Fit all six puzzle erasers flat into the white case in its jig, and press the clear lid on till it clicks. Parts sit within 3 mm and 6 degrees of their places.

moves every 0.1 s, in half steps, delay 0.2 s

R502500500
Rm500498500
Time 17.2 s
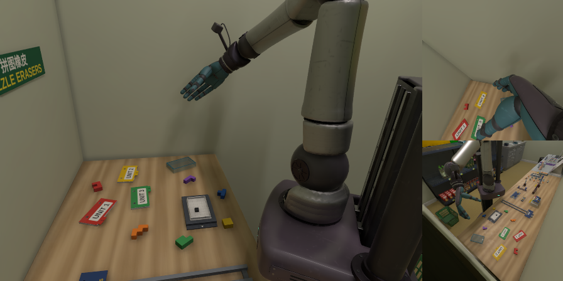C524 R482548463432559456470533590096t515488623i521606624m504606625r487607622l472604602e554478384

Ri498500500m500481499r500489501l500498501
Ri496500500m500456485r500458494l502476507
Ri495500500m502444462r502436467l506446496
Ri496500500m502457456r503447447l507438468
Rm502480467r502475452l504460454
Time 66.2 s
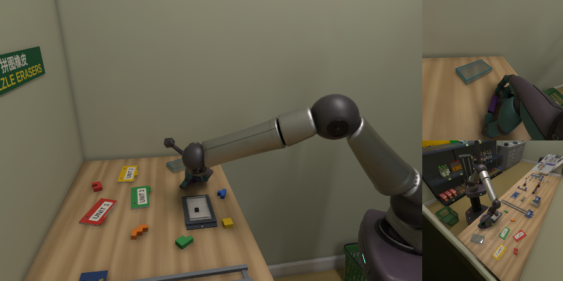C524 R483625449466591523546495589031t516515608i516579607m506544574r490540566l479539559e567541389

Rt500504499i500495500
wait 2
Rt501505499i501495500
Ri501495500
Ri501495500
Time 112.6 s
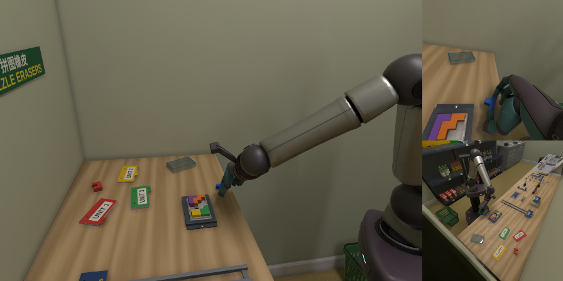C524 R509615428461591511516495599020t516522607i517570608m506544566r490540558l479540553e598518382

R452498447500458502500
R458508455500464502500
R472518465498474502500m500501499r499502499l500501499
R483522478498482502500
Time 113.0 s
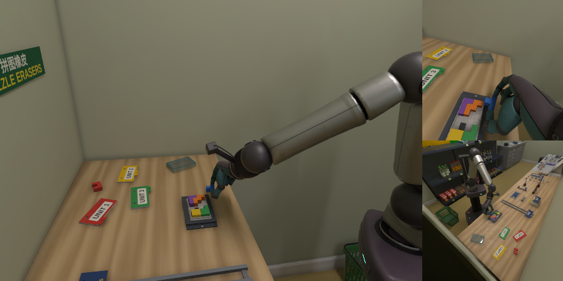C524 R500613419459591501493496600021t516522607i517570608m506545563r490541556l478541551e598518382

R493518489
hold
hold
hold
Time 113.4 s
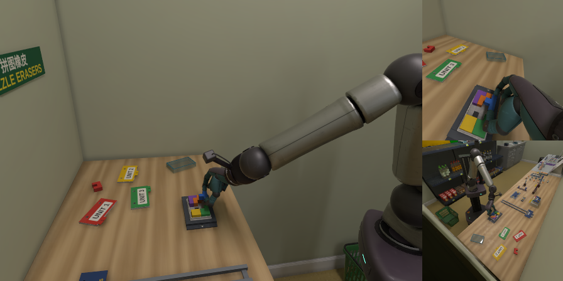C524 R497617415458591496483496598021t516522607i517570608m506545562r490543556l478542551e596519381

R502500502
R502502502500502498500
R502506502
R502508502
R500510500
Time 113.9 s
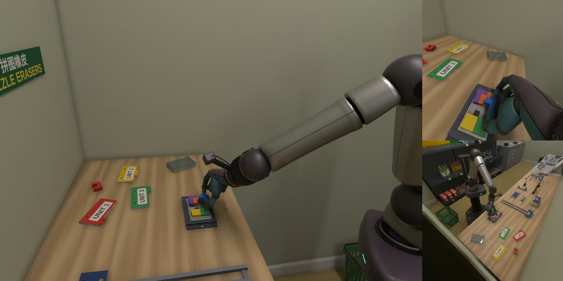C524 R497617415459591496483497599021t516522607i517570608m506545562r490543556l478542551e596519381

R498510500
R498510500
R500508500
hold
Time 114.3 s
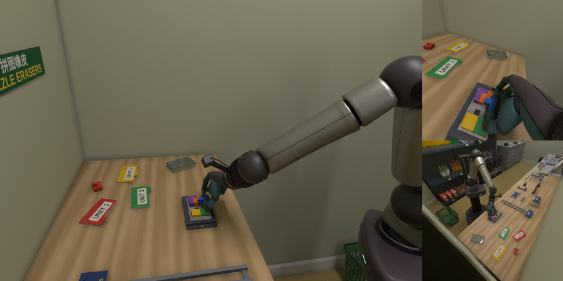C524 R496619414459591496483497599021t516522607i517571608m506545562r490543556l478542551e594520381

hold
hold
Rt500504499i501495499
Rt499500500i500499500
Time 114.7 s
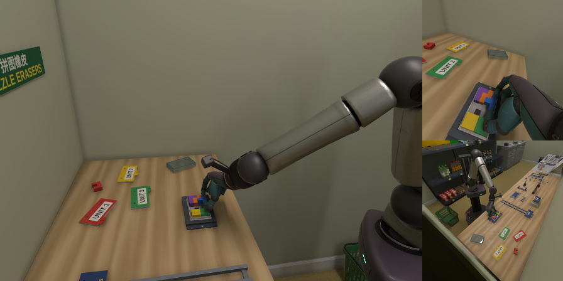C524 R496619414459591496483497599021t517522606i517571608m506545562r490543556l478542551e594520381

Rt500498500i500502500
Rt499495500i499504499
Rt498493501i499506499m500499503r500499502l500499501
Rt498493502i499507500m500499506r501496503l501497503
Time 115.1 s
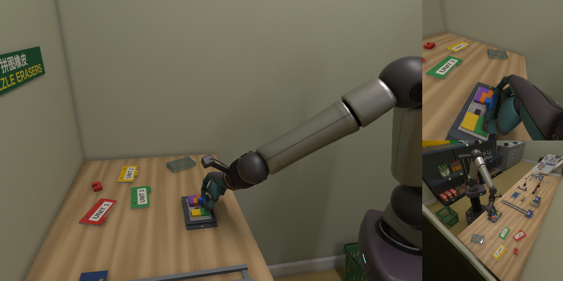C524 R496619414459591496483497599023t517521606i517573608m506545562r490543556l478542551e594520381

Rt498494501i500503500r500499505l500498504
Rt498495501m500500506r500499504l501498506
Ri500499500m500500506r500500507
Rm500499505l501500504
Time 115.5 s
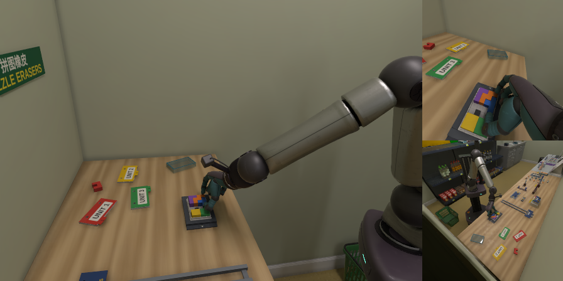C524 R496619415459591496483497599030t517516607i516578608m506544569r490541560l478540555e594520381

R502500500t497497500
R502492500t497497500l500500502
R502478500m500500501r500500501
R502460500
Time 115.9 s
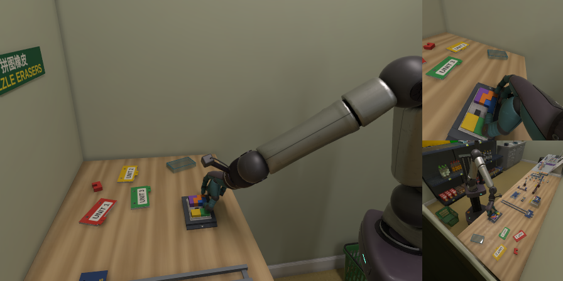C524 R496619414459591496483497599031t515514608i516578608m506543574r490540565l479539559e594520381

R502450502t501502499
R504452502t502503499
R504466502t502503499
R502480502
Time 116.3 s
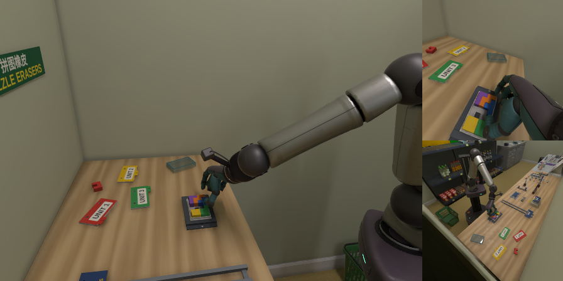C524 R496612414459591496483497599031t515515607i516578608m506543574r490540566l478539560e598518382

R502490502
hold
hold
hold
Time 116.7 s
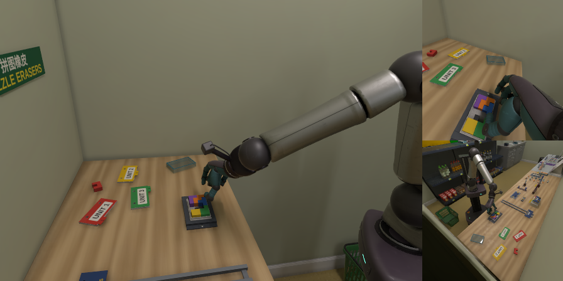C524 R496610414459591496483497599029t516516607i516578608m506543574r490540566l478539560e599517383

B501500500
B507504500
B520511500
B534519500
B545525500
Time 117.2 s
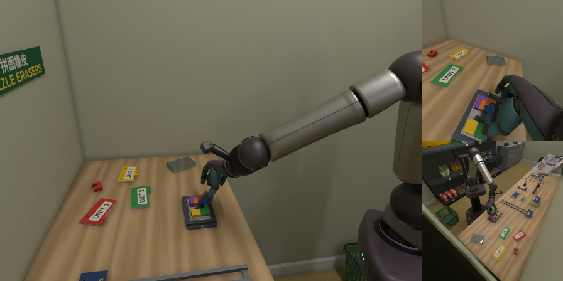C524 R494609414459591496483497599029t516516607i516578608m506543574r490540566l478539560e596517382

B550527500
B551527500
B546525500
B536520500
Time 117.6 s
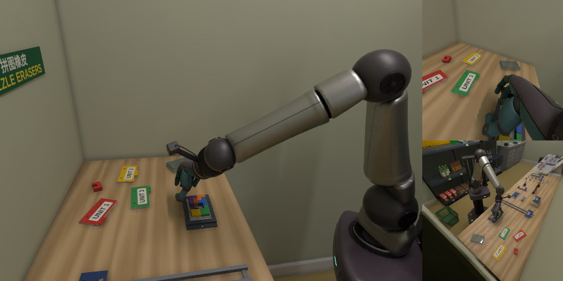C524 R470610411459591496483497599029t516516607i516578608m506543574r490540566l478539560e573517380

B523513500
hold
hold
hold
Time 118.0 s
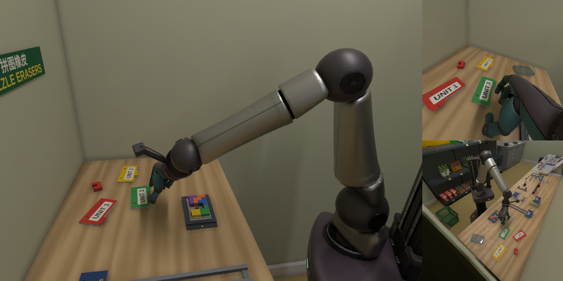C524 R457610410459591496484497599029t516516607i516578608m506543574r490540566l478539560e561517378

hold
hold
hold
hold
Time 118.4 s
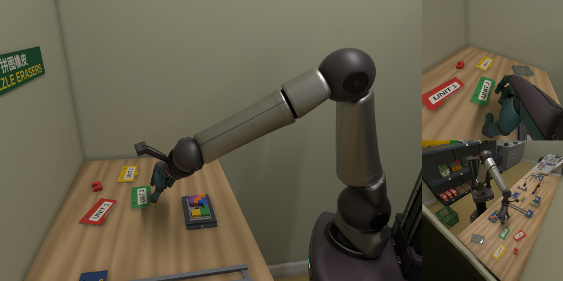C524 R459610410459591496483497599029t516516607i516578608m506543574r490540566l478539560e561517378

R500496502t500499500i500501500
R493484507500498500500
R477472513500494498500
R451466528502490498500
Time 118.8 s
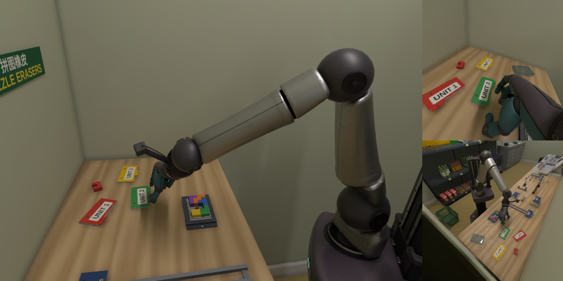C524 R458610410459591496483497599030t516516607i516578608m506543574r490540566l478539560e561517378

R424468541502484496500
R398478556503478494500
R383486564503474494500
R373496569503472494500
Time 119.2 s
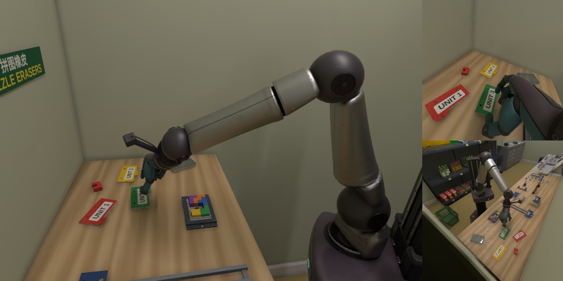C524 R447605415462592494476496597030t516516607i516578608m506543574r490540566l478539560e555520382

R371504570504472496500
R373516567503472494500
R379526565505474493500
R396540557505478493500
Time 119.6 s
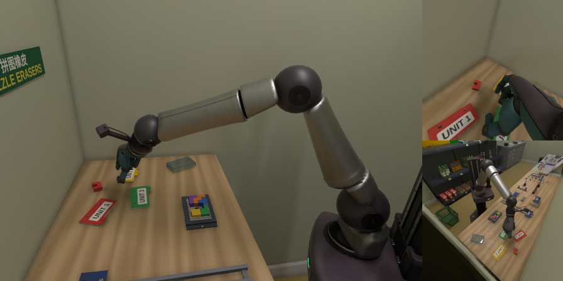C524 R427605426467594490461496592030t516516607i516578608m506543574r490540566l478539560e540530392

R415548546504482496500
R443554531504488498500
R468552518502492500500
R487536508
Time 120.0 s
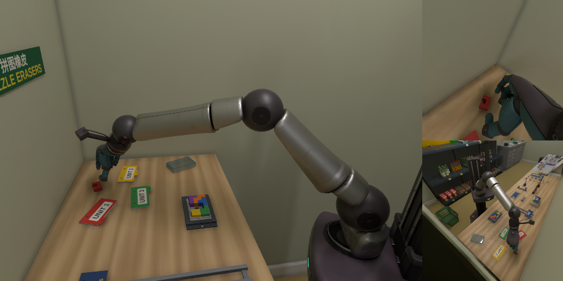C524 R411613434472595489451496587030t516516607i516578608m506543574r490540566l478539560e527545401

hold
R500506502
hold
hold
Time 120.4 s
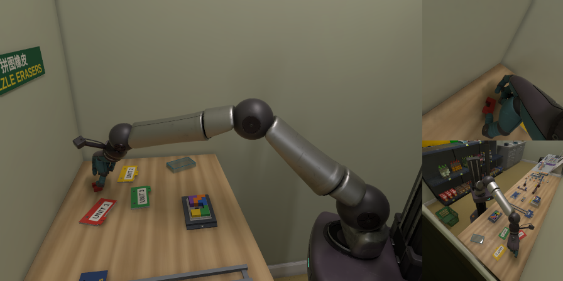C524 R409617435472595489449495586030t516516607i516578608m506543574r490540566l478539560e525548401

hold
R501506506
R499516510500498500500
R499528512
R501532508
